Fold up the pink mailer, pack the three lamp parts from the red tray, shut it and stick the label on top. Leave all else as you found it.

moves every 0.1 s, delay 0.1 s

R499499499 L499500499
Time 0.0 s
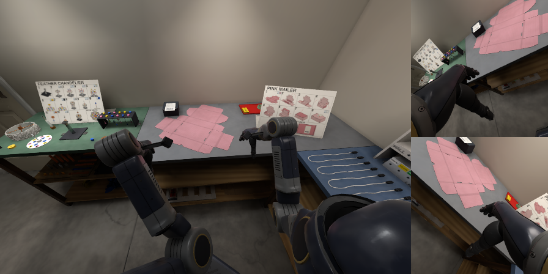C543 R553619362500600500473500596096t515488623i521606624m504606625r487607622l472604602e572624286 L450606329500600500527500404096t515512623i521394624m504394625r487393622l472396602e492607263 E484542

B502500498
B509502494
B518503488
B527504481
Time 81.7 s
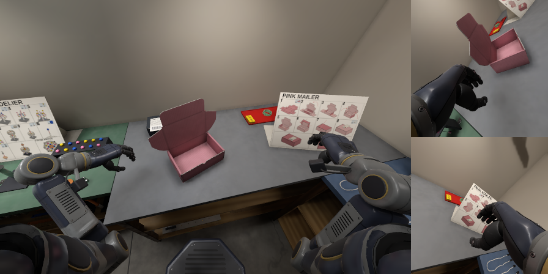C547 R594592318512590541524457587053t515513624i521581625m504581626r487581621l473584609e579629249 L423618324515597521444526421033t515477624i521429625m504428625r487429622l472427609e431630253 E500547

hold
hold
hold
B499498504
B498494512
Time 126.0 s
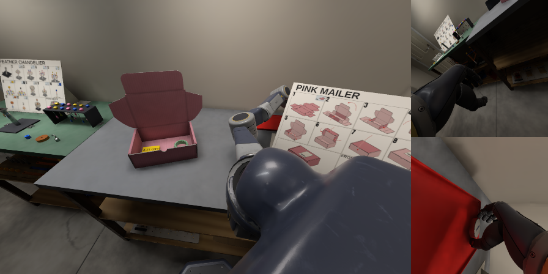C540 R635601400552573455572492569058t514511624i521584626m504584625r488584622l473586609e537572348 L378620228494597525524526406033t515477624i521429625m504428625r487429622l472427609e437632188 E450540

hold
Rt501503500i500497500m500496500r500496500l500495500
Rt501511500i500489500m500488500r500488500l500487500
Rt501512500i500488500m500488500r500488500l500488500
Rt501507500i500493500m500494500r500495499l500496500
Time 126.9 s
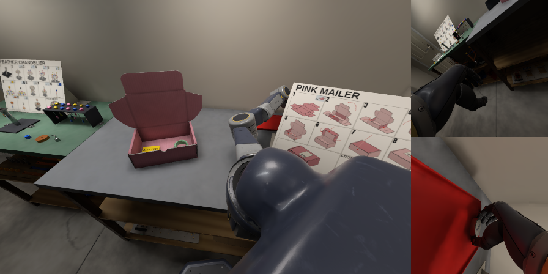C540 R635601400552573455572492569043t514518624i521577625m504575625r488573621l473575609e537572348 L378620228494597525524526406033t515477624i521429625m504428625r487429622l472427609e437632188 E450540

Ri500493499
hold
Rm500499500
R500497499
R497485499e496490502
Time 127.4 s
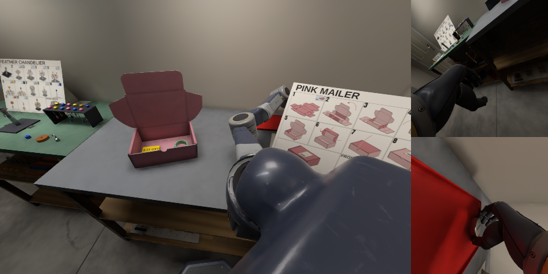C540 R635601400551573455572492569042t515518624i521577625m504573624r488570621l473572609e537572348 L378620228494597525524526406033t515477624i521429625m504428625r487429622l472427609e437632188 E450540

R491472500e491484503
R477468503e482486503
R464472506e474489503
R456474506
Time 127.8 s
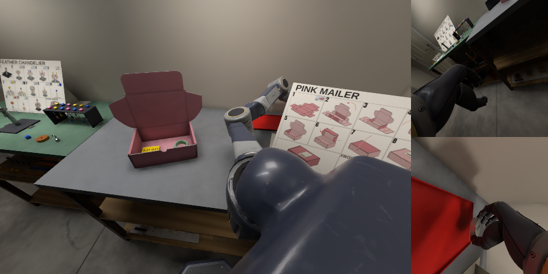C540 R625589402551573455572492569041t515518624i521577625m504573624r488570621l473572609e529566350 L378621228494597525524526406033t515477624i521429625m504428625r487429622l472427609e437632188 E450540

R455475503t500507499
R455476498500497500500
R455477492500493501500
R455478484500488501500e444489487
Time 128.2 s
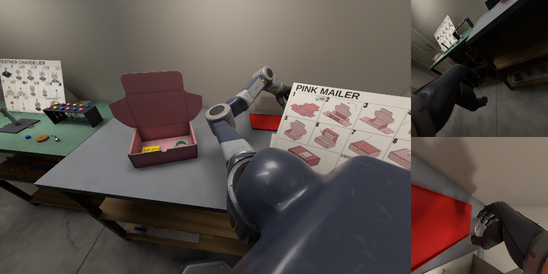C540 R605579402554573458568492573041t514519624i521577625m504573624r488570621l473572609e511564348 L378621228493597525524526406033t515477624i521429625m504428625r487429622l472427609e437632188 E450540

R456480478500484502500
R457482473500482502500
R458483470500482502500
R458485469500482502500e452476465
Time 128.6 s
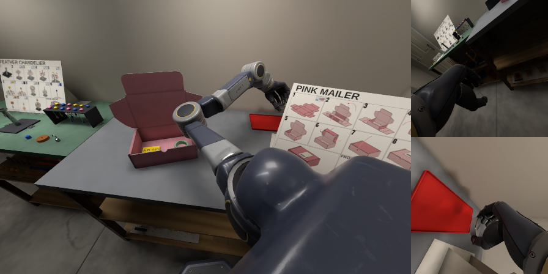C540 R588572393560575472549493587041t514519624i521577625m504573624r488570621l473572609e491559341 L378621228494597525524526406033t515477624i521429625m504428625r487429622l472427609e437632188 E450540

R457489470500483501500e456475460
R457495470500483501500
R456499471500483502500
R456503472500483502500
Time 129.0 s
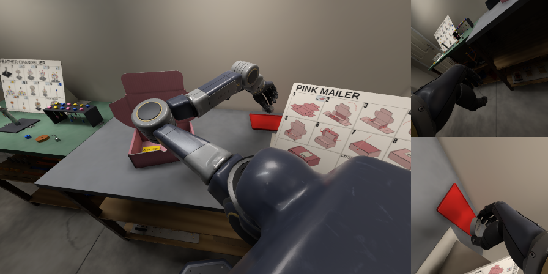C540 R568568381564576490524492597041t514519624i521577625m504573624r488570621l473572609e471548323 L378621228494597525524526406033t515477624i521429625m504428625r487429622l472427609e437632188 E450540

R455507473499483502500e472491449
R454508474499484502500e476493446
R454507476500484502500e481498446
R453505479500488501500e485509447
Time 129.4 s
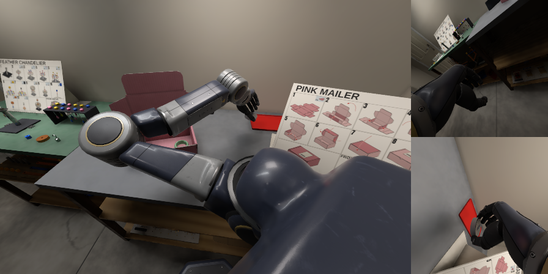C540 R547572370562578507498493600041t514519624i521577625m504573624r488570621l473572609e459544300 L378621228494597525524526406033t515477624i521429625m504428625r487429622l472427609e437632188 E450540

R452504482500493501500e488520449
R450503487500496501500e490530452
R449502490e495534459
R449501491e499534464
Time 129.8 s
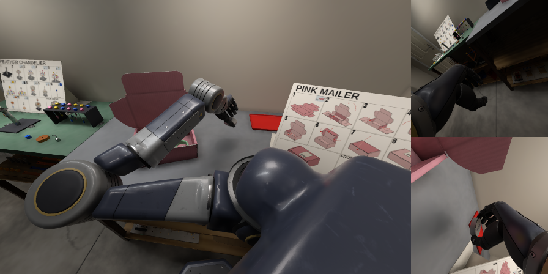C540 R525573364560578514487492599041t514519624i521577625m504573624r488570621l473572609e453552277 L378621228494597525524526406033t515477624i521429625m504428625r487429622l472427609e437632188 E450540

R449500492e502529471
R449500492e504523476
R448501492e505520481
R448501492e505517486
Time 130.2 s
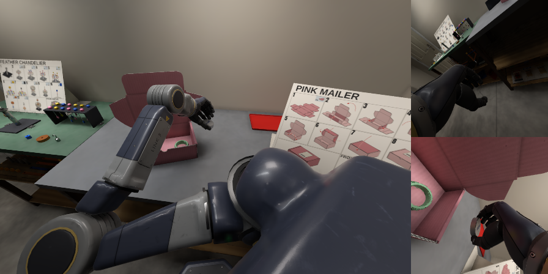C540 R498574359561578514487492599041t514519624i521577625m504573624r488570621l473572609e454568260 L379621228494597525524526406033t515477624i521429625m504428625r487429622l472427609e438632188 E450540

R449501492e504512489
R449501492e503509492
R449501492e502506495
R454505493e501504499
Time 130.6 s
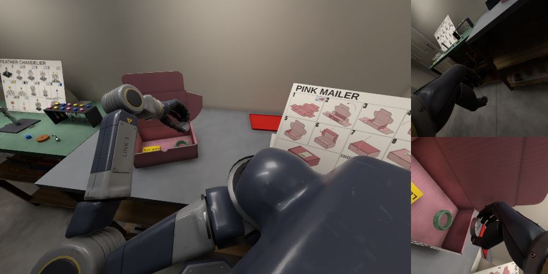C540 R475574356561578514488492599041t514519624i521577625m504573624r488570621l473572609e456573256 L379621228494597525524526407033t515477624i521429625m504428625r487429622l472427609e438632188 E450540

R461511495e501506500
R474523497e502511501
R486534499e505519497
R494541501e507524497
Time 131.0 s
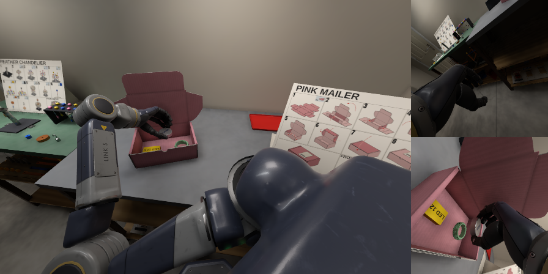C540 R462584354561578514488492599041t514519624i521577625m504573624r488570621l473572609e457578255 L379621228494597525524526407033t515477624i521429625m504428625r487429622l472427609e438632188 E450540

R499543502e508525498
R502533502e506518498
R502519500
R501512500
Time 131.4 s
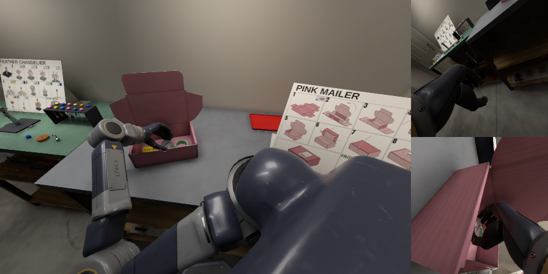C540 R461598355561578514488492599041t514519624i521577625m504573624r488570621l473572609e460585254 L379621228494597525524526407033t515477624i521429625m504428625r487429622l472427609e437632188 E450540

R501511500t500505499i500494499
R501507500t500502500i500498500
Rt500499500i500501500m500501500r500501500l500501500
Rt500498500i500503500m500502500r500503500l500503500
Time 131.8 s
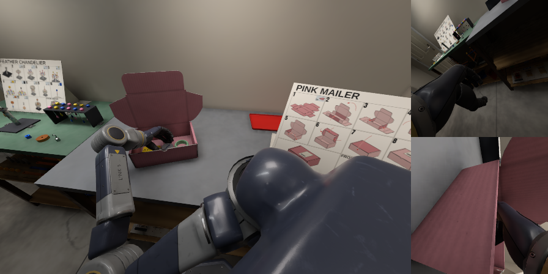C540 R461601355560578514487492599042t514518624i521577625m504573624r488570621l473572609e461588254 L379621228494597525524526407033t515477624i521429625m504428625r487429622l472427609e437632188 E450540

Rt500497500i500504500m500504500r500504500l500504500
Rt501496500i500504500m500505500r500505500l500505500
Rt501493500i500505500m500507500r500510500l500511500
Rt502493500i500502500m500506501r500509500
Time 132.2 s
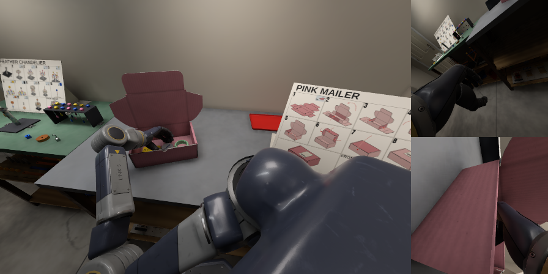C540 R461601355560579514487492599050t514515624i522582625m504577624r488575621l473577609e461588254 L379621228494597525524526407033t515477624i521429625m504428625r487429622l472427609e437632188 E450540

Rt502494500
Rt502496501
hold
Rt503498501
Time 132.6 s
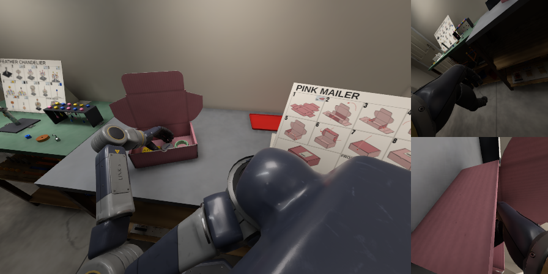C540 R461601355560579514487492599058t514509625i522583625m504582625r487583621l473585609e461588254 L379621228494597525524526407033t515477624i521429625m504428625r487429622l472427609e437632188 E450540

Rt503498500
Rt503499500
hold
Rt503500500
hold
R502498500t503501500e500497501 L501496500e500496500
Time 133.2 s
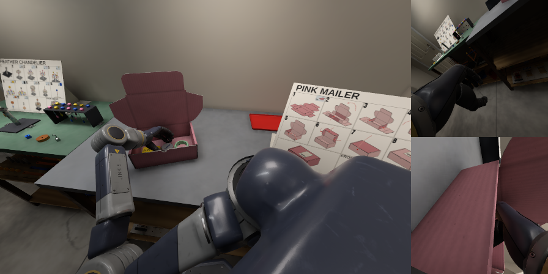C540 R461601355560578514488492599059t514509624i522583625m504582625r487583621l473585609e461588254 L379621228494597525524526407033t515477624i521429625m504428625r487429622l472427609e437632188 E450540

R502493500500500500500e500492501 L501491500e500491500
R501487500t501502500e500487501 L501486500e501486500
R501482500t499502500e500482501 L502482500e501482500
R501477500t498501500e499479501 L502477500e499479500
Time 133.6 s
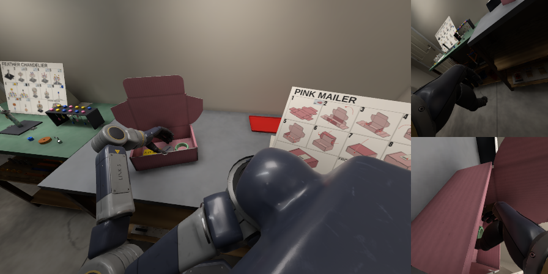C540 R461601355561578514488493599058t517510625i522583625m504582625r487583621l473585609e461589254 L379621228494597525524526407033t515477624i521429625m504428625r487429622l472427609e437633188 E450540

R501473500e498477502 L501473500e495478500
R502475500e498477502 L501474500e495478500
R501479500e499479501 L501478500e499480500
R501480500e500480501 L501480500e500480500
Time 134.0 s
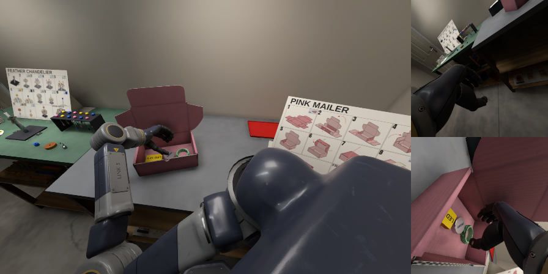C540 R461600355561578514488492599057t515510625i522583625m504582625r487583621l473585609e460587254 L379619228494597525524526406033t515477624i521429625m504428625r487429622l472427609e436632188 E450540

R501481500e500481501 L501481500e501480500
R502481500e500480501 L501480500e501480500
R501480500e500479501 L501479500e500480500
R501479500e499479501 L501478500e499480500
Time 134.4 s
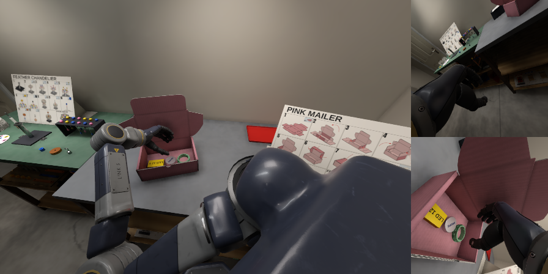C540 R461600355561578514488492599057t515510625i522583625m504582625r487583621l473585609e461587254 L379619228494597525524526407033t515477624i521429625m504428625r487429622l472427609e436632188 E450540

R501480500e500481501 L501480501e500480500
R502480500e500481502 L502480501e501480500
R502480501e500480501 L502480500e501480500
R502479501e499479501 L501478500e499480500
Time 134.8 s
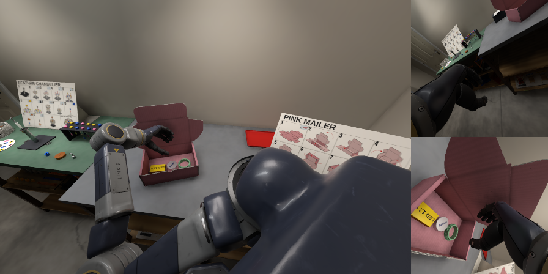C540 R461600355561578514487492599057t515510625i522583625m504582625r487583621l473585609e461587254 L379619228494597525524526406033t515477624i521429625m504428625r487429622l472427609e436632188 E450540

R501480500e500480501 L501479500e499480500
R501481500e500481501 L501480500e500480500
R501481500e500480501 L501481500e501480500
R502480500e500479501 L502480500e500480500
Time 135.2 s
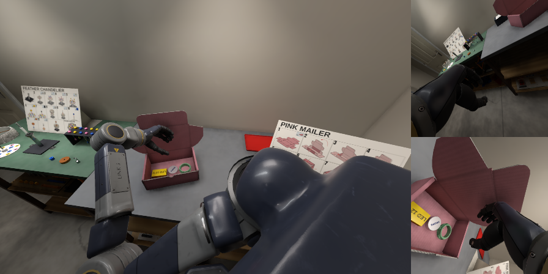C540 R461600355561578514488492599057t515510625i522583625m504582625r487583621l473585609e461589254 L379619228494597525524526406033t515477624i521429625m504428625r487429622l472427609e436633188 E450540

R502481500e500481501 L502481500e501481501
R501485500e501483500 L501484500e503482501
R501491500e501488500 L501490500e504487501
hold
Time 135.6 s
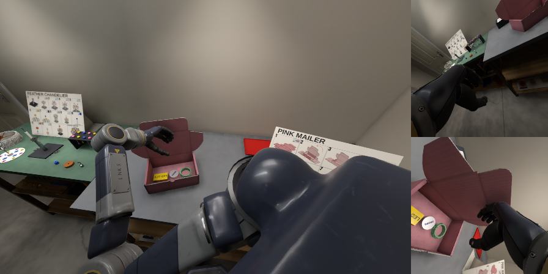C540 R461601355560578514488492599057t515510625i522583625m504582625r487583621l473585609e461589254 L379620228494597525524526407033t515477624i521429625m504428625r487429622l472427609e437633188 E450540

R502499500
hold
hold
hold
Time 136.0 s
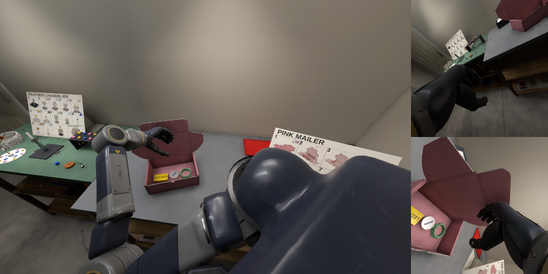C540 R461602355561578514487492599057t515510625i522583625m504582625r487583621l473585609e461588254 L379621228494597525524526407033t515477624i521429625m504428625r487429622l472427609e438632188 E450540

E507501
E530504
E563509
E596513
E619517
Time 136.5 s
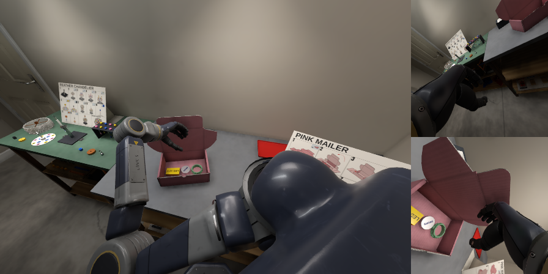C542 R491601361562578500510492599057t515510625i522583625m504582625r487583621l473585609e468587263 L382620256499597526503526403033t515477624i521429625m504428625r487429622l472427609e431632204 E463542

E628518
E621517
E599514
E565509
